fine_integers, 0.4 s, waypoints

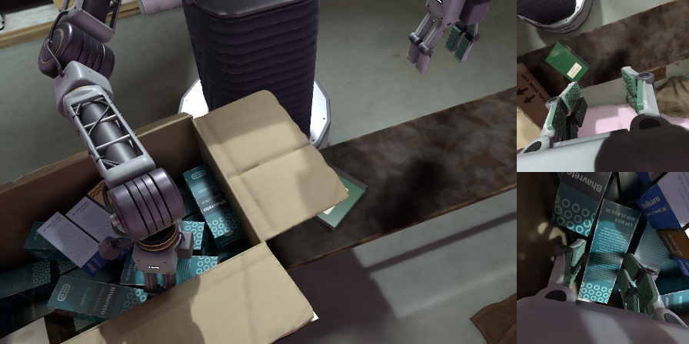R 717 -371 703, -4 -13 -99, -92 39 -1, 65. L 555 218 861, 0 0 -100, 0 100 0, 70. Camera 1016 -269 1356, -55 14 -82, 33 94 -6
71697,-37105,70264,16802,-25253,1219,6545,55520,21791,86073,-16,31390,-1,7008

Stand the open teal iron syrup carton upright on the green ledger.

71655,-37096,69367,16790,-25267,1221,6524,55525,21778,86068,-16,31390,12,7008
